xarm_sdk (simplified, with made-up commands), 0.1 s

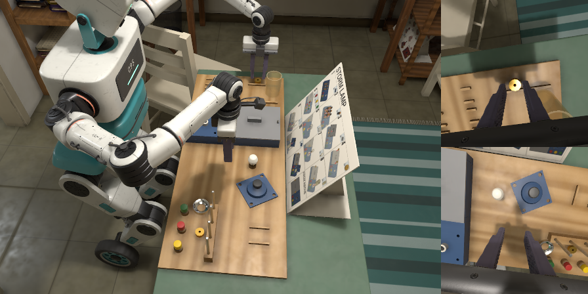R 475 -145 151, 1 1 -100, 9 -100 -1, 40. L 507 344 51, 0 0 -100, 100 10 0, 34. Base. Camera 604 -866 1049, -13 63 -77, 98 19 -2
right.set_servo_cartesian([475.3, -145.4, 150.5, -179.7, -0.7, 5.3])
right.set_gripper_position(267)
left.set_servo_cartesian([506.6, 344.4, 50.7, -179.8, -0.2, 95.5])
left.set_gripper_position(224)
base.move(0.0, 0.0, 0.0)

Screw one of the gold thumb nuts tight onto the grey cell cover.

right.set_servo_cartesian([462.3, -206.5, 157.3, -179.9, -0.1, 5.2])
left.set_servo_cartesian([507.0, 344.4, 51.4, -179.9, -0.3, 95.5])
